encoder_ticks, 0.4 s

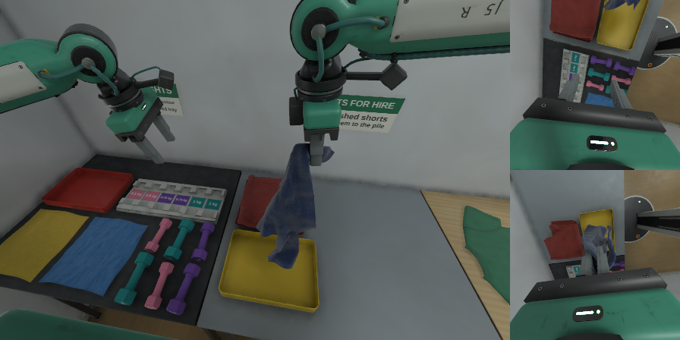R joints 130 22 -105 109 -56 89 -12, 453 -53 1335, 0 -15 -99, -100 -2 0, 8. L joints 118 66 -98 121 -73 85 -33, 489 281 1291, 16 -19 -97, -99 -5 -15, 60. Torso joints 788. Base. Head 9 43. Camera 137 14 1584, 72 11 -69, 15 -99 0
3531,2298,855,3288,1412,3061,1912,8,3391,2804,930,3426,1220,3010,1673,60,788,0,0,2048,2145,2539

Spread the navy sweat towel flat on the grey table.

3528,2299,851,3294,1407,3053,1915,6,3385,2806,928,3430,1214,3004,1673,60,833,0,0,2048,2145,2539
